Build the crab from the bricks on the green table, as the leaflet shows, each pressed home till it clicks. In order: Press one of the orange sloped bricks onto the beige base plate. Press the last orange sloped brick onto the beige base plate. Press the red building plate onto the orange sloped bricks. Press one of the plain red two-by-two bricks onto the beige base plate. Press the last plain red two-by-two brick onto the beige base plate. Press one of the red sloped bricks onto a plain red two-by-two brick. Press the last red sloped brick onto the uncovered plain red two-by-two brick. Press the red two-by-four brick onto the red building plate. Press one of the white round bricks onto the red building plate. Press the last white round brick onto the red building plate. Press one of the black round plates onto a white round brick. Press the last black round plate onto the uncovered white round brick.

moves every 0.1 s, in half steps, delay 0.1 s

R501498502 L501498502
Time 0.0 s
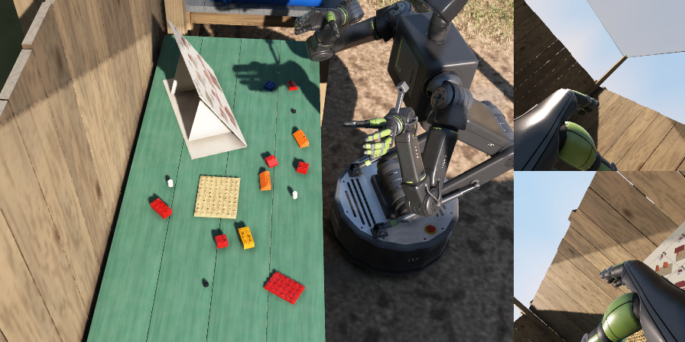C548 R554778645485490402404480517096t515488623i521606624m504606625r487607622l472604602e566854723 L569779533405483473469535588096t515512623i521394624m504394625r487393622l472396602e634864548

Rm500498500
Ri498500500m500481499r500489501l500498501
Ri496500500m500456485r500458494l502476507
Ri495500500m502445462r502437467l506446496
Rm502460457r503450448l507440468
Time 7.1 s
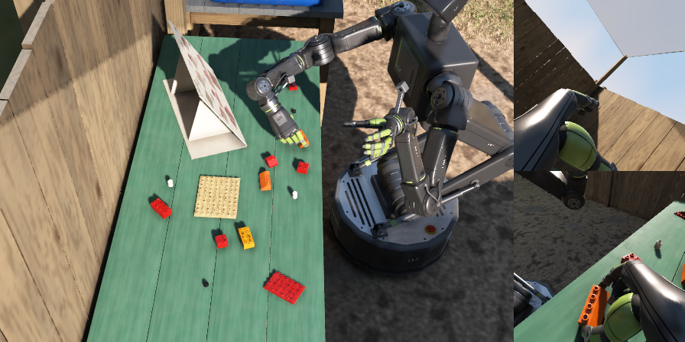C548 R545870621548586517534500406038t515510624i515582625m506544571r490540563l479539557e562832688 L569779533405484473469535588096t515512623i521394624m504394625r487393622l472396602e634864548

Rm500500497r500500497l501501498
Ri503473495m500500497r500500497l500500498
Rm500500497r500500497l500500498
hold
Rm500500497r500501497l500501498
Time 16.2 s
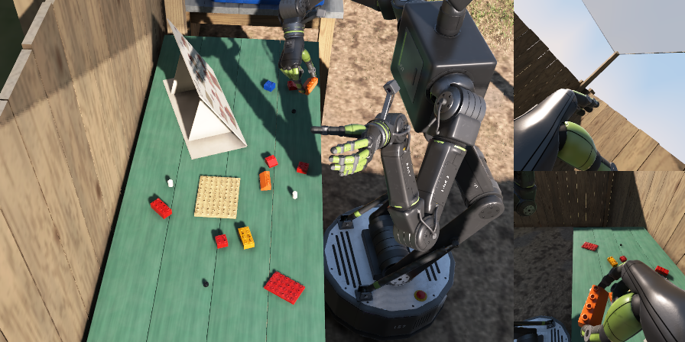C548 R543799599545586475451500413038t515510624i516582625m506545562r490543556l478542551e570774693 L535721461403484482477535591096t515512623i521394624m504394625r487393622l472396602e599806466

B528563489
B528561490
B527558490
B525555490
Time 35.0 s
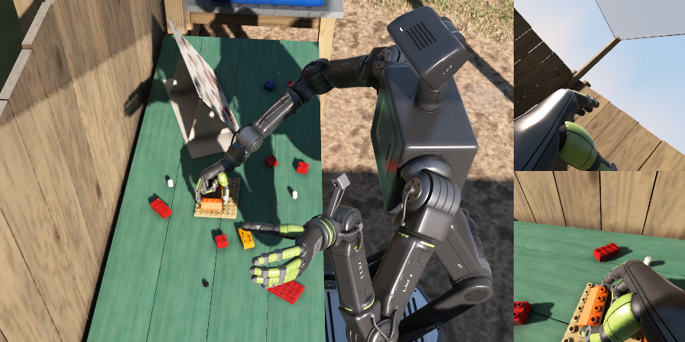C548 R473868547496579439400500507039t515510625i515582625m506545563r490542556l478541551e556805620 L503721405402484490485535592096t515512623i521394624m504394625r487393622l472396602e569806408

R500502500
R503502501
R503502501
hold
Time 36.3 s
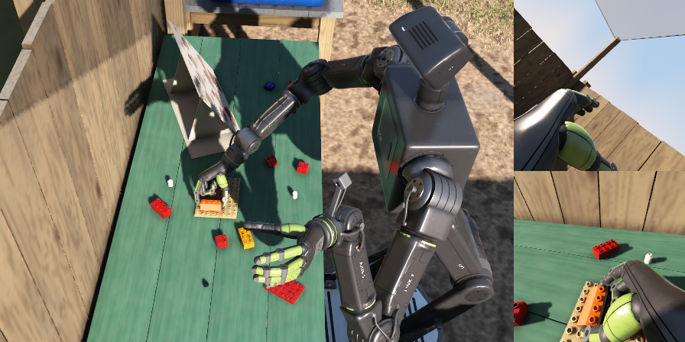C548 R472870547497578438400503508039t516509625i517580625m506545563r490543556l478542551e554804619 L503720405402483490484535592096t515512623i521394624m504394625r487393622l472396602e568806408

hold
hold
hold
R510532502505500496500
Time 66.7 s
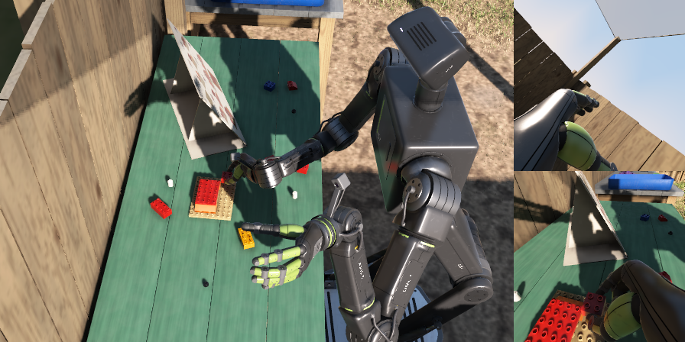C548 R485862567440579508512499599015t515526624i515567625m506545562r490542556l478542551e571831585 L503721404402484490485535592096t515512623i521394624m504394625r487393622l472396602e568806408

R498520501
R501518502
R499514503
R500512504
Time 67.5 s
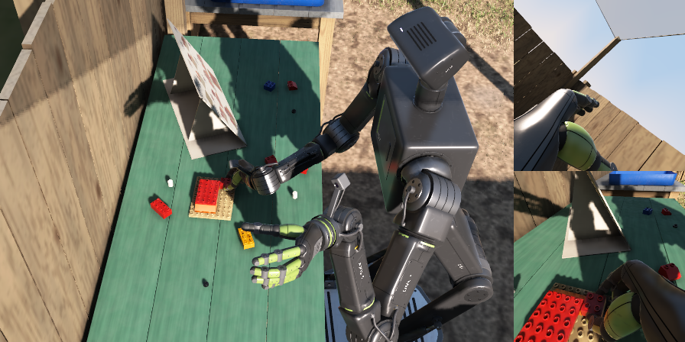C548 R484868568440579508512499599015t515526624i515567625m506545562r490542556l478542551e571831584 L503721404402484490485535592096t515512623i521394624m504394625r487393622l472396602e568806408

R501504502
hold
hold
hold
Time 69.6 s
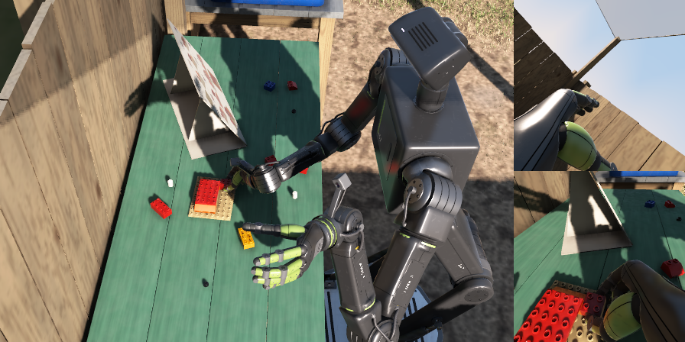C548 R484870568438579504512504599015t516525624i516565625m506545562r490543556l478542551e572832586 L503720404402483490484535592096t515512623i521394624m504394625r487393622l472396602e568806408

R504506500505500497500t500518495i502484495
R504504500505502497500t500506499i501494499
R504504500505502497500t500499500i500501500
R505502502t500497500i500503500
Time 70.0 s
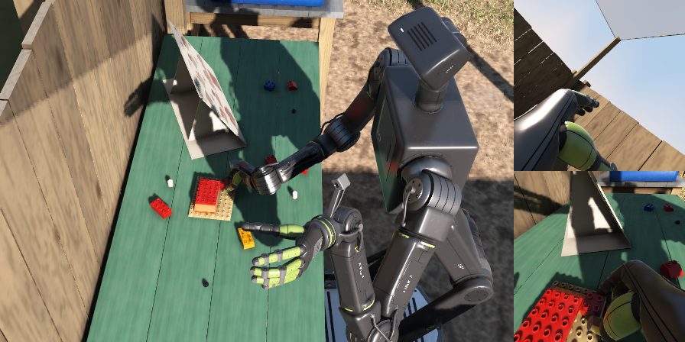C548 R484870568439579507512500599017t517524624i516566625m506545562r490543556l478542551e571831585 L502721404402484490485535592096t515512623i521394624m504394625r487393622l472396602e568806408

R505500502t500495500i500504500
R504490503t499496500
R503478501t499494500i500507500m500499502r500499501l500499501
R503460501t498496500i499507500m500499506r500498504
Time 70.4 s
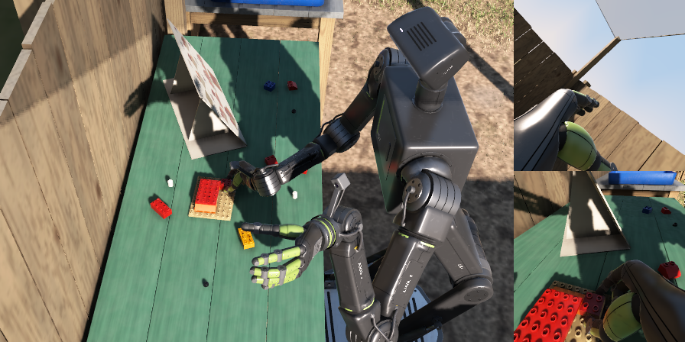C548 R485869568440579508512499599023t517520624i516570625m506545562r490543556l478542551e571831585 L502721404402484490485535592096t515512623i521394624m504394625r487393622l472396602e568806408

R505448502500496500500r500499504l501498505
R522444509500488500500m500500506r500499507l501499503e511496537
R541448516499478498500m500500506l501499506e529494559
R552460519499472498500m500499505r500499505e544492572
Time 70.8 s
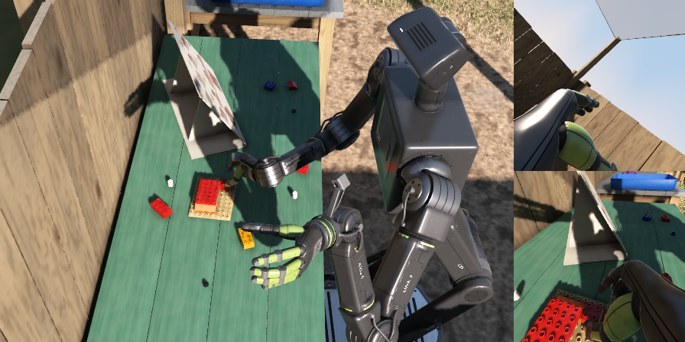C548 R488858569440580504506499600029t515516624i515576625m506544570r490541562l479540555e574831592 L502721404402484490485535592096t515512623i521394624m504394625r487393622l472396602e568806408

R555474522499468498500r500500502l500499504
R555484522500464496500r500500501
R554486520500464496500m500500501
R554490520499466498500
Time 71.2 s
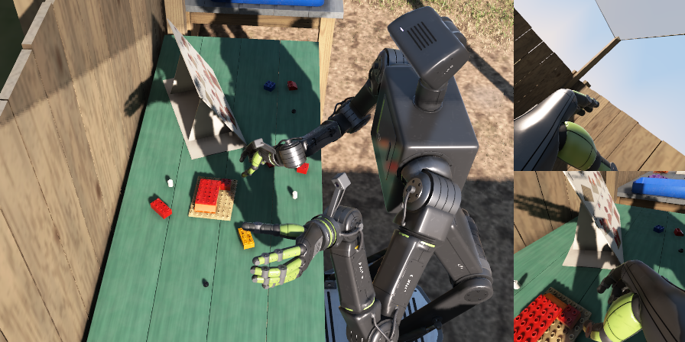C548 R500853573443581489481499598029t515516624i515576625m506543574r490540566l479539559e586827609 L503720405402484490485535592096t515512623i521394624m504394625r487393622l472396602e569806408

R557492521499466498500e553450586
R557494521501464497500e547438588
R557496521501464497500e544430585
R557498521501466497500e541420580
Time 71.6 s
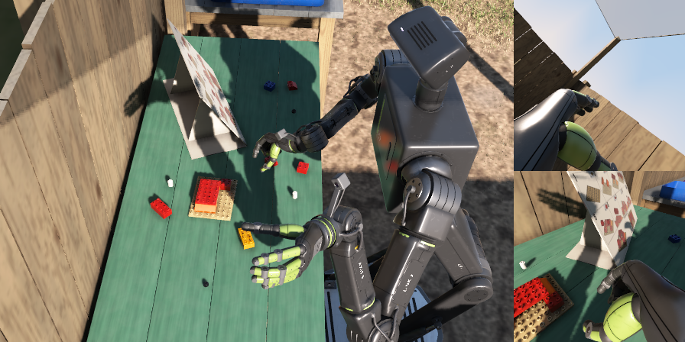C548 R512852576449582475456499590029t515516624i515576625m506543574r490540566l479539560e597814628 L503721405402484490485535592096t515512623i521394624m504394625r487393622l472396602e569807408

R557498521501466497500
R556500519501464497500
R556502519501464497500
R554502520501466497500
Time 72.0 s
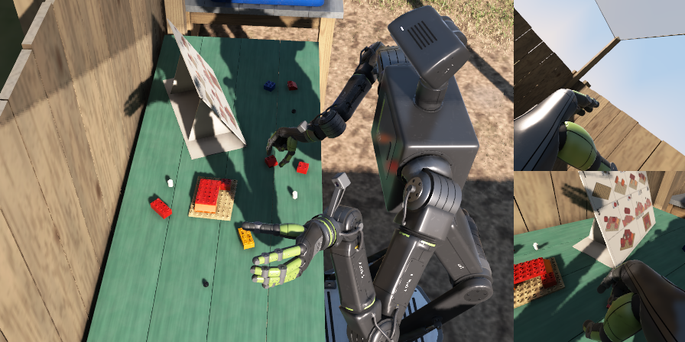C548 R525852580458583464434500575029t515516624i515576625m506543574r490540566l479539560e603793642 L503720405402484490485535592096t515512623i521394624m504394625r487393622l472396602e569806408

R554504520501466497500
R553506519503464496500
R553510519503464496500
R553512519502466499500
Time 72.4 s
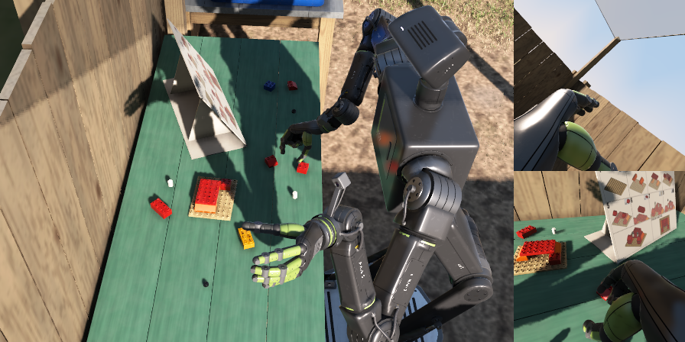C548 R537853584471585456417500555029t515516624i515576625m506543574r490540566l479539560e599771650 L503720405402483490485535592096t515512623i521394624m504394625r487393622l472396602e569806408

R553514517502466499500
R545516514501470497500
R534518510501476497500
R521520507502482499500
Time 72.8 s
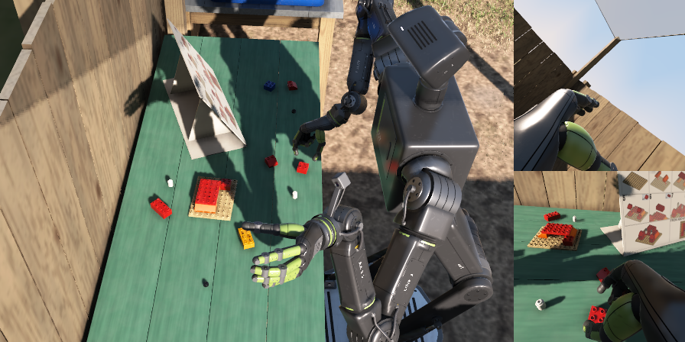C548 R547857587483586451406501534029t515516624i515576625m506543574r490540566l479539560e594761651 L503720405402484490485535592096t515512623i521394624m504394625r487393622l472396602e569806408

R513518505502488499500
R507510501500494500500
R503504501
hold
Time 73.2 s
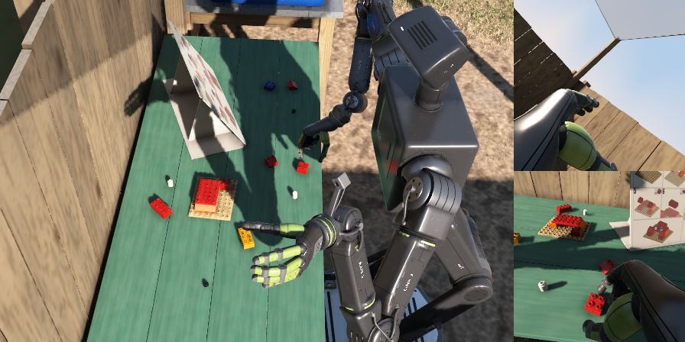C548 R550860588487586451404501527029t515516624i515576625m506543574r490540566l479539560e595762651 L503720405402484490485535592096t515512623i521394624m504394625r487393622l472396602e569806408

R500498500
hold
hold
R499498498
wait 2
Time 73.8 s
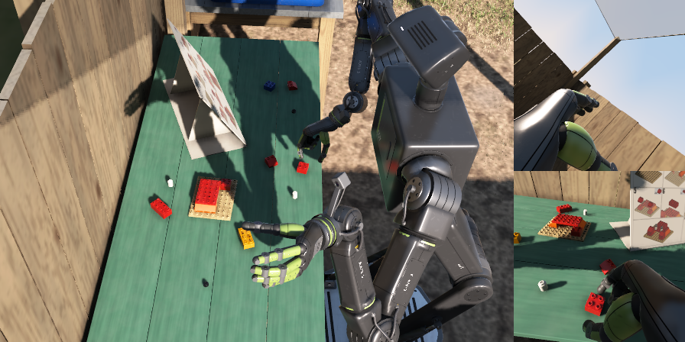C548 R550860588487586451404501527029t515516624i515576625m506543574r490540566l479539560e595762651 L503720405402484490485535592096t515512623i521394624m504394625r487393622l472396602e569806408

hold
R489512501500502500500
R479528503501506502500
R478532506501508502500
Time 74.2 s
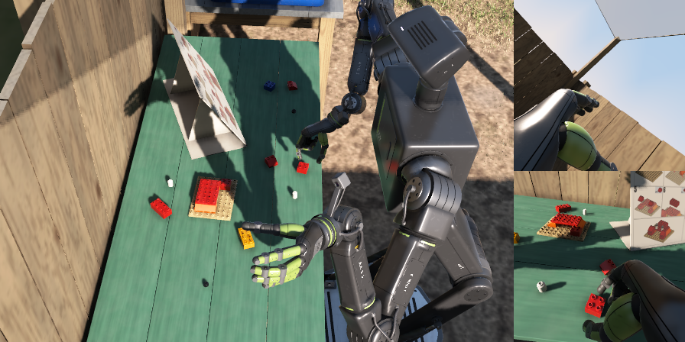C548 R548863588485586451404500529029t515516624i515576625m506543574r490540566l479539560e598766651 L503720405402484490485535592096t515512623i521394624m504394625r487393622l472396602e569806408

R480530505500506500500
R487524502t500506500i500495500m500500499
R497520499t500503500i500498500m500501500
R503514501t500507500i501494500m500500499l500500499
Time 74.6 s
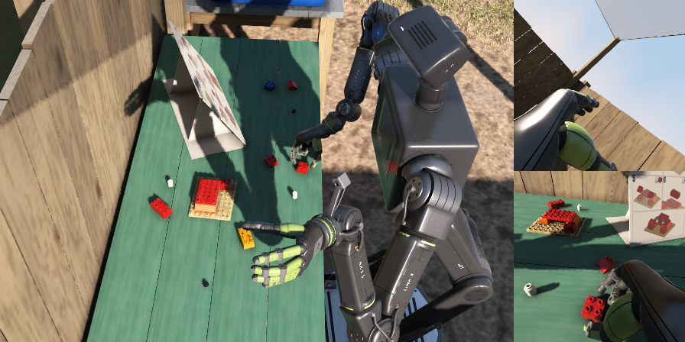C548 R545869589484586451405500532024t515520624i515574625m506543574r490540566l479539560e602774649 L503720405402484490485535592096t515512623i521394624m504394625r487393622l472396602e569806408

R501510502t500499500i500501500m500500501l501500500
R500504500
hold
hold
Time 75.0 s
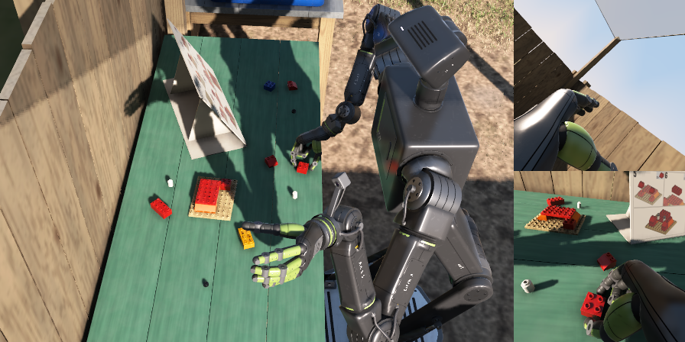C548 R545871589484586451405500532025t515519624i515574625m506543575r490540566l479539559e602775649 L503720405402484490485535592096t515512623i521394624m504394625r487393622l472396602e569806408

Rt500504500i500497500
hold
Rt500504500i500496500
Rt500503500i500497500
Rt500503500i500497500
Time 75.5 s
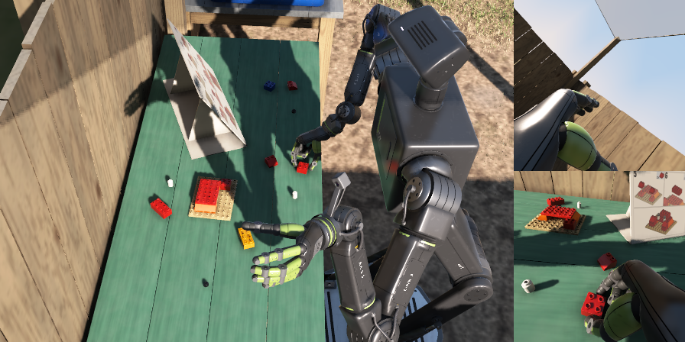C548 R545871589484586451405500532018t515524624i515570625m506543575r490540566l479539559e602775649 L503720405402484490485535592096t515512623i521394624m504394625r487393622l472396602e569806408

Rt500503500i500497500
Rt500503500i500497500
Rt500502500i500499500
Rt500509498i501491498m500500498r500500498l500501499
Rt501516496i502484496m500500497r500500497l500500497
Rt501518495i502482495m500500497
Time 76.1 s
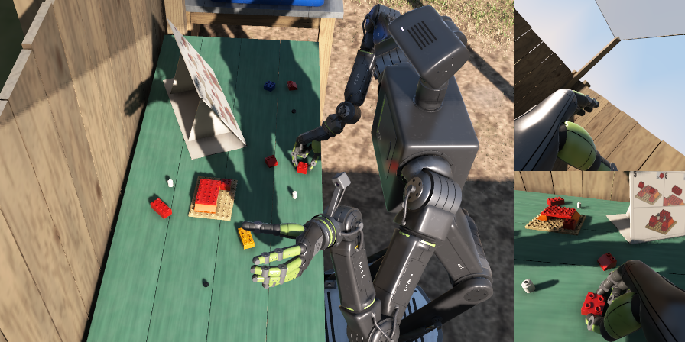C548 R545871589484586451405500532015t515526624i516568625m506543573r490540564l479539558e602775649 L503720405402484490485535592096t515512623i521394624m504394625r487393622l472396602e569806408

Rt502519495i503481495m500500497r500500497l500500497
Rm500500497r500500497
Rt502520494m500500497l501501498
Ri501482494m500500497r500500497l501501498
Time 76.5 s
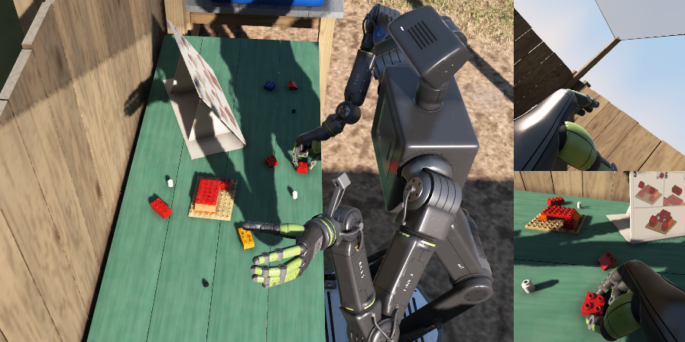C548 R545871589484586451405500532014t515526624i517567625m507544569r490540561l479540555e602775649 L503720405402484490485535592096t515512623i521394624m504394625r487393622l472396602e569806408

hold
R500490500m500500497r500501497l500500498
R500480500
R500464500m500500497l500501498
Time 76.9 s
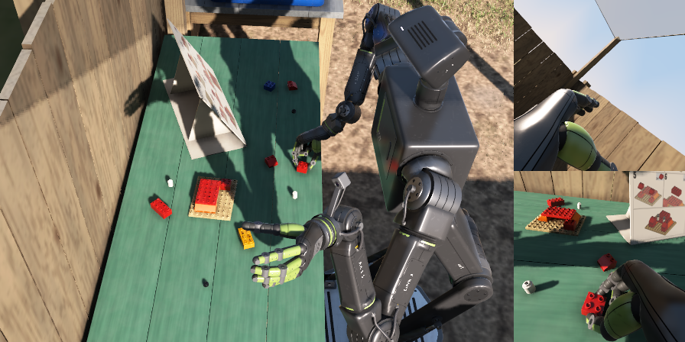C548 R545869589484586451405500532014t515527624i515568625m507544566r491541558l479540552e601773650 L503720405402484490485535592096t515512623i521394624m504394625r487393622l472396602e569806408

R496452497501502502500
R482444486501508502500i503481494m500501498r499501499l500501499
R467442474500516500500
R457454466500526500500
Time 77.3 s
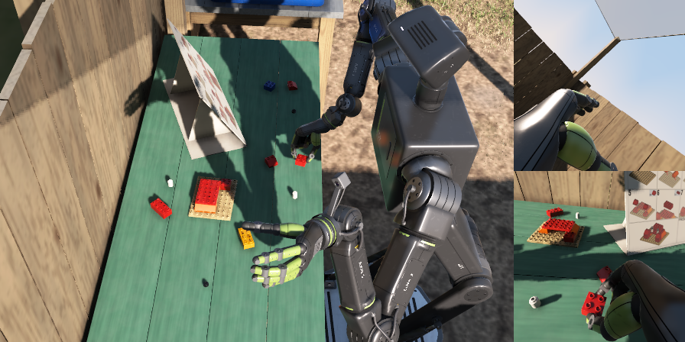C548 R541858586481586453407500537014t515527624i515568625m507544563r490542556l479541551e597766651 L503720405402484490484535592096t515512623i521394624m504394625r487393622l472396602e569806408

R450470462500534500500r500502499l500501500
R449480458500536500500e526614472
R449486458501536502500e515628457
R449490458501536502500
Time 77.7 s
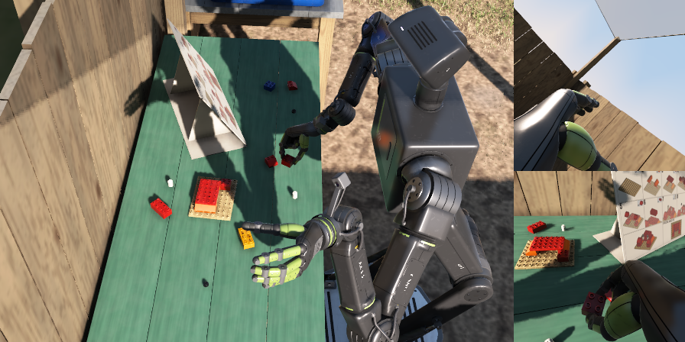C548 R529853578469586459420499560014t515527624i515567625m507545563r490543556l478542551e602788645 L503720405402484490485535592096t515512623i521394624m504394625r487393622l472396602e569806408

R448492456500536500500
R448496456500536500500
R448498456500536500500
R449498458500536500500
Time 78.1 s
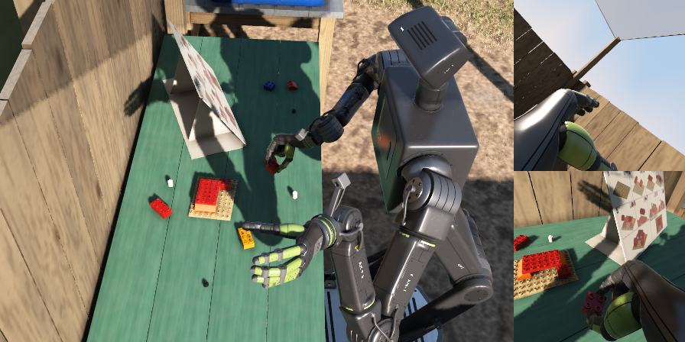C548 R518852569460586469439500579014t515527624i515567625m507545563r490543556l478542551e597815626 L503720405402484490485535592096t515512623i521394624m504394625r487393622l472396602e569806408

R447498459501536502500e444578394
R446500457503536501500e438562395
R446502457500536500500e437548393
R448504456500536500500e440534396
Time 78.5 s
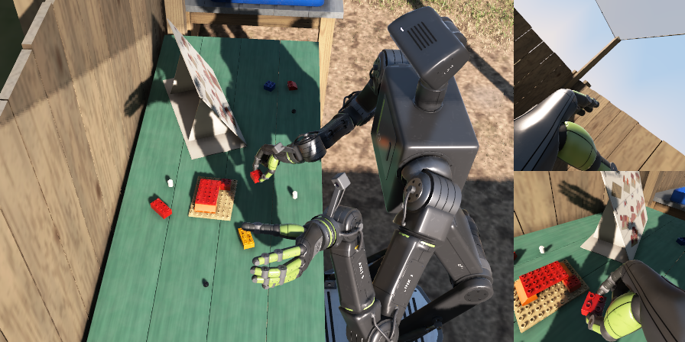C548 R505852560453586481462500592014t515527624i515567625m507545563r490543556l478542551e585829603 L503721404402484490484535592096t515512623i521394624m504394625r487393622l472396602e568806408

R449504458500536500500e441522397
R447504459501536502500e440510400
R448508461501538502500t501519495e442500404
R448512461500536500500
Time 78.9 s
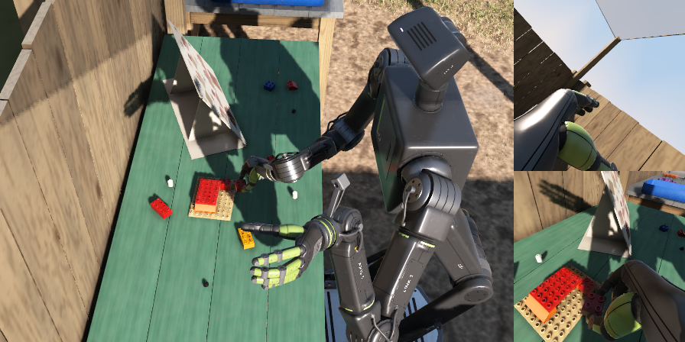C548 R494854551449586495489499599014t515527624i515567625m507545563r490543556l478542551e572832582 L502721404402484490484535592096t515512623i521394624m504394625r487393622l472396602e569806408

R449514463500534500500
R458516469500530500500
R470518475500524500500e459478447
R480520485498518501500e465480470
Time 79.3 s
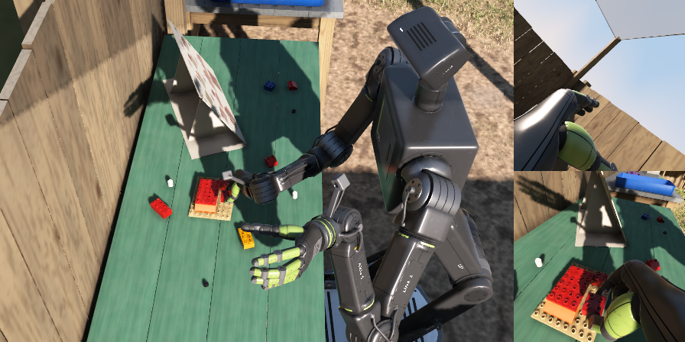C548 R484857544450586507511499599014t515527624i515567625m507545563r490543556l478542551e562828565 L502721404402484490484535592096t515512623i521394624m504394625r487393622l472396602e568806408

R488518493499512503500e477486485
R497510499
R501502502
hold
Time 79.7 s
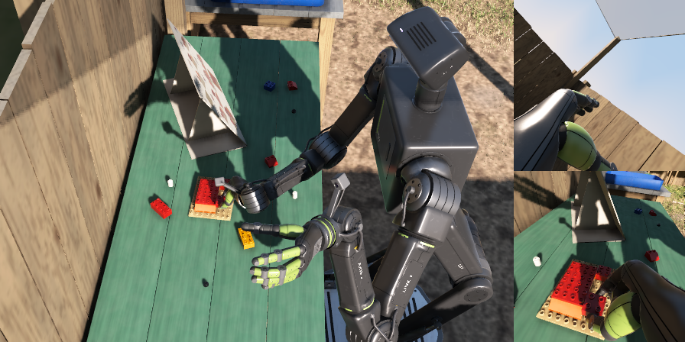C548 R482860543449586509517499599014t515527624i515567625m507545563r490543556l478542551e559826563 L503721404402484490485535592096t515512623i521394624m504394625r487393622l472396602e568806408

hold
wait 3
R504498503
hold
hold
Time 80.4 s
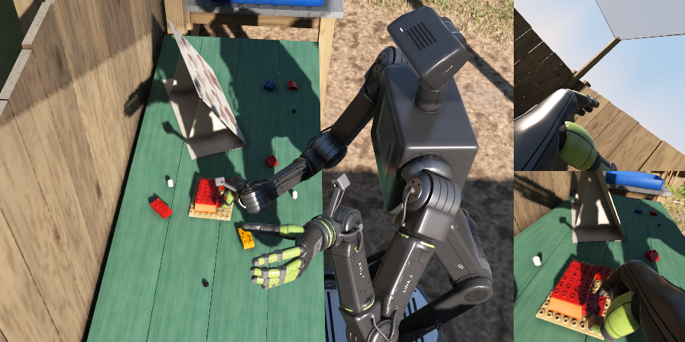C548 R482860543450586509517499599014t515527624i515567625m507545563r490543556l478542551e559827564 L503721404402484490485535592096t515512623i521394624m504394625r487393622l472396602e568806408

hold
R501512502500496500500e495498507
R499526503500494500500e497500512
R500528504500496500500e497500508
R501524502e495498504
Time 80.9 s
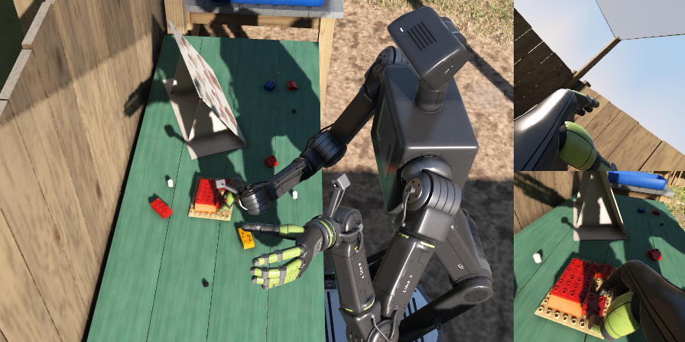C548 R482864543449586508514499599014t515527624i515567625m507545563r490543556l478542551e559827565 L503721404402484490485535592096t515512623i521394624m504394625r487393622l472396602e568806408

R499516503
R498510505
R500504504
R502502504
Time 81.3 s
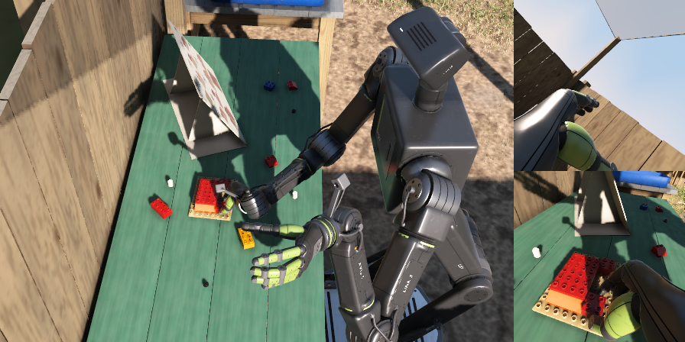C548 R481868544449586508514499599014t515527624i515567625m507545563r490543556l478542551e558826566 L503721404402484490485535592096t515512623i521394624m504394625r487393622l472396602e568806408

R502504504
R502506504
hold
hold
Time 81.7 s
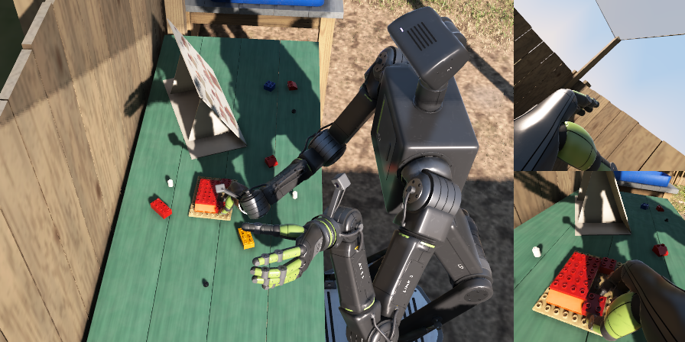C548 R481868544449586508514499599014t515526624i515567625m507545563r490543556l478542551e559826566 L503721404402484490484535592096t515512623i521394624m504394625r487393622l472396602e568806408

hold
R504508503499500498500t501522493i504479493
R504514503t501523493i504478493
R504518505t501523492
R504516505499500498500
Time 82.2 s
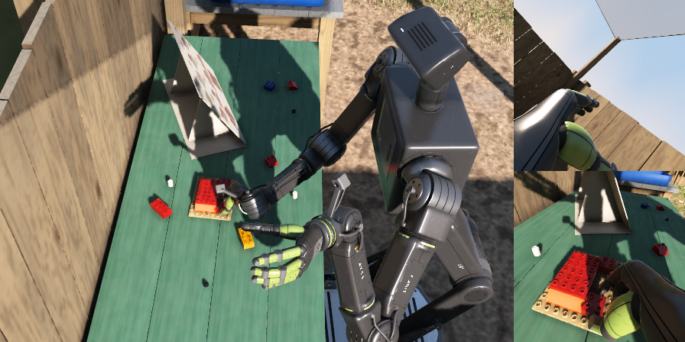C548 R481869544449586507514500599014t515527624i516567625m507545563r490543556l478542551e559826566 L503721404402484490485535592096t515512623i521394624m504394625r487393622l472396602e568806408

R503516505496500497500
R500516504494500496500
R501516506492500497500
R503516505493500499500
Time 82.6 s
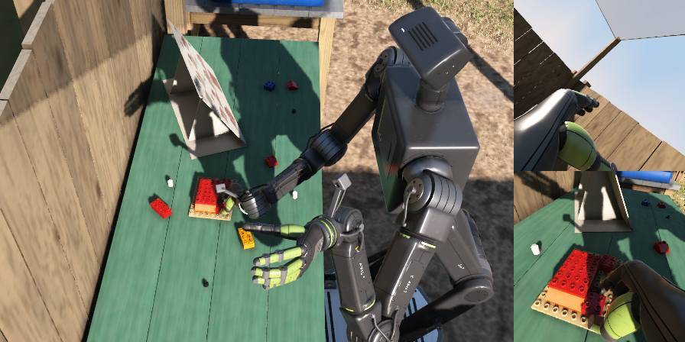C548 R481869544449586505513503599014t516527624i516567625m507545563r490543556l478542551e559827566 L503720404402483490484535592096t515512623i521394624m504394625r487393622l472396602e568806408

hold
hold
R504510503504500498500
R504506503508500498500t500517496i502483495
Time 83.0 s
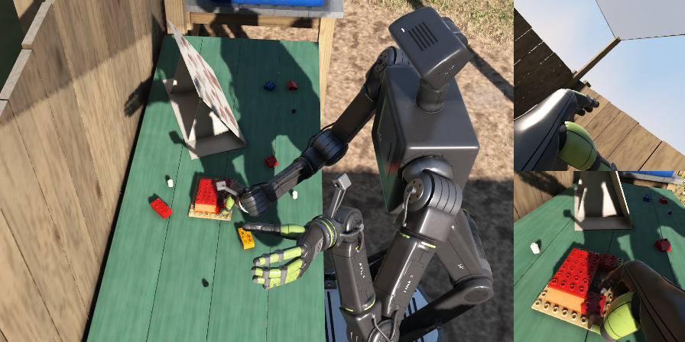C548 R482869544449586503513505599014t516527624i516567625m507545563r490543556l478542551e560827567 L503721404402483490485535592096t515512623i521394624m504394625r487393622l472396602e568806408

R504506503507500497500t500506499i501494499
R504504503505500497500t500499500i500501500
Rt500497500i500503500
R503500501t499496500i500505500
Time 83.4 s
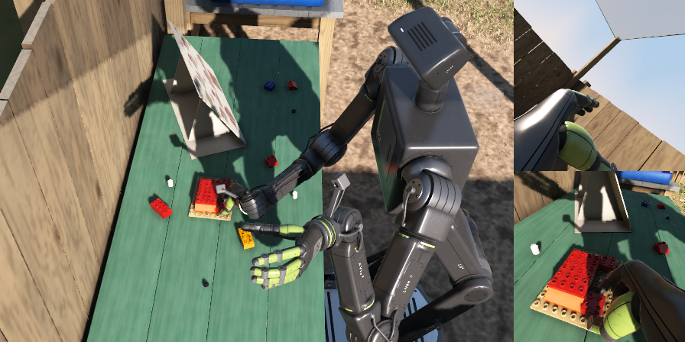C548 R482870544449586507513500599017t517525624i517568625m507545563r490543556l478542551e559827566 L502721404402484490485535592096t515512623i521394624m504394625r487393622l472396602e568806408

R503490501
R503476501t498494500i499506500m500500502r500499501l500499501
R502458504t499494500i499505500m500499506r500499502l500500503
R505446506500496500500t499496500m500498507r500498506l500499504
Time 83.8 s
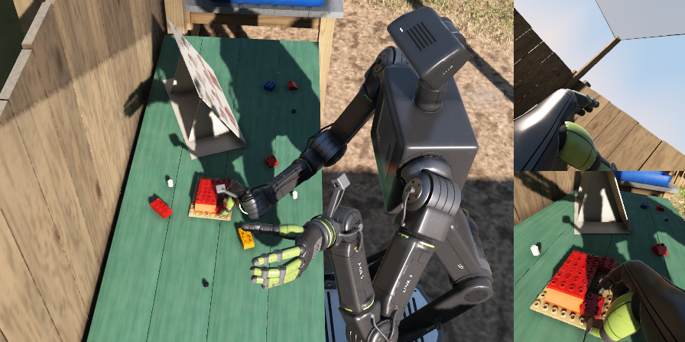C548 R482867544450586507513500599025t516520624i516574625m507544564r490543556l478542552e559827566 L502721404402484490485535592096t515512623i521394624m504394625r487393622l472396602e568806408

R513446518501484497500i499502500m500499507r500499504l501498506e500502542
R522452527500474496500m500500505r500498506e509506565
R526466534499468494500r500499505l500500502
R526478534499466494500m500501502r500499503l500500502
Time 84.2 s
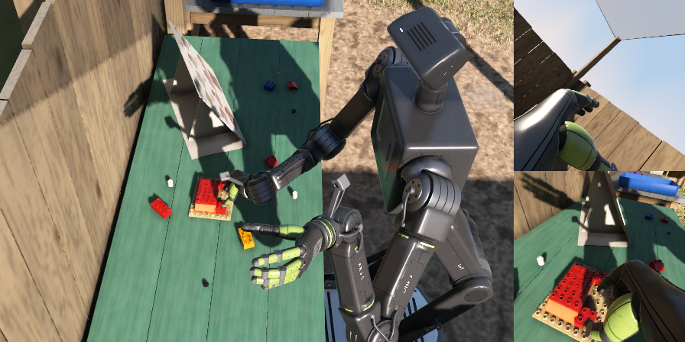C548 R485856547451587500499499600028t515517624i515577625m507543573r490540563l479540558e561828579 L503721404402484490485535592096t515512623i521394624m504394625r487393622l472396602e568806408

R525484532499464494500r500500502
R524486531499464494500
R525490532502464495500l501499501
R526492534502464495500e525484579
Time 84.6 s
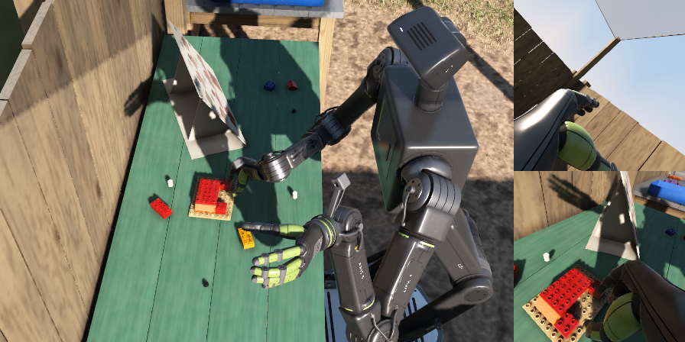C548 R490853554457589488473500596029t515517624i515577625m507544574r490540566l478540559e567827594 L503721404402484490485535592096t515512623i521394624m504394625r487393622l472396602e569806408

R526492534502464495500
R526492534502464495500
R525494532502464495500
R525496532502462495500
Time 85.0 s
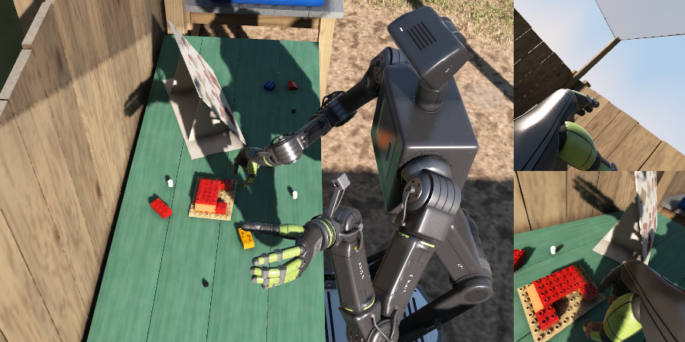C548 R496852561465591479448500585029t515517624i515577625m507544574r490540566l479539560e573822611 L503721405402484490485535592096t515512623i521394624m504394625r487393622l472396602e569806408

R525496532504462494500
R526496534504464494500
R525496532503464496500e525444570
R526498532503464496500
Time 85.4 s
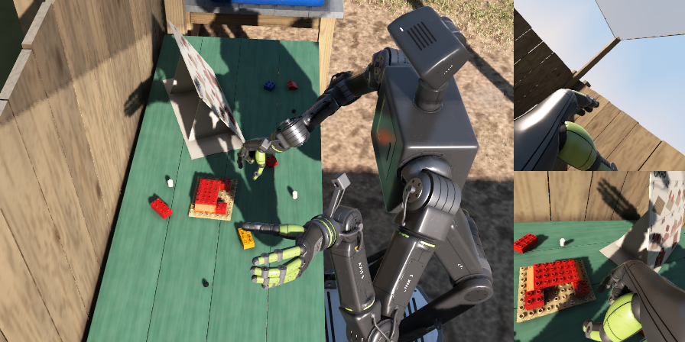C548 R502851567476593473426500567029t515517624i515577625m507544574r490540566l479539560e579812626 L503721405402484490485535592096t515512623i521394624m504394625r487393622l472396602e569806408

R526500532505464496500
R526500532505464496500
R526498532504464498500
R526498532504464498500
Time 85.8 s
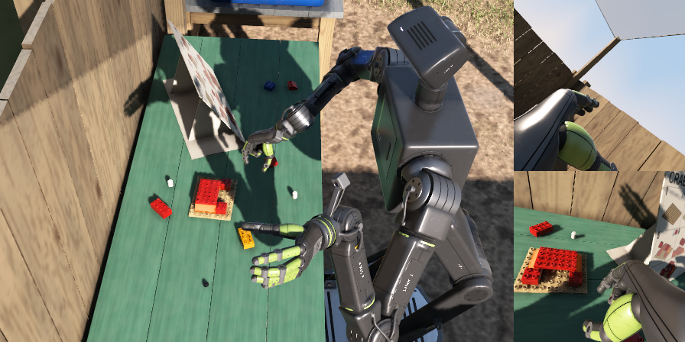C548 R507852574486595471411501545029t515517624i515577625m507544574r490540566l479539560e585798639 L502721405402484490485535592096t515512623i521394624m504394625r487393622l472396602e569806408

R526500530505464497500
R526502530505464497500
R526502530505462497500
R526504530506462499500
